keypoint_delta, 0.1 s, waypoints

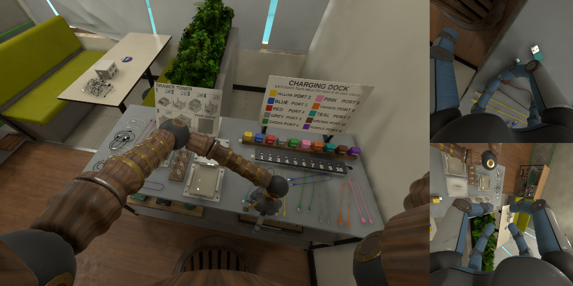R 127 73 510, -71 71 0, -50 -50 71, 55, tips 0 -38 179, 38 0 179, 0 37 179, -38 0 179. L 226 880 236, 0 100 1, -94 0 35, 8, tips 0 13 163, 119 0 175, 0 -15 164, -136 0 166. Base. Head 0 54. Camera 884, 0 81 58, 100 0 0

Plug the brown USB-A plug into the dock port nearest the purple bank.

R500501500502502497498497503t500500500i500500500m500500500r500500500 L501495501506500496490501501t500491493i498500501m500515489r507500505 B500500500 E500504
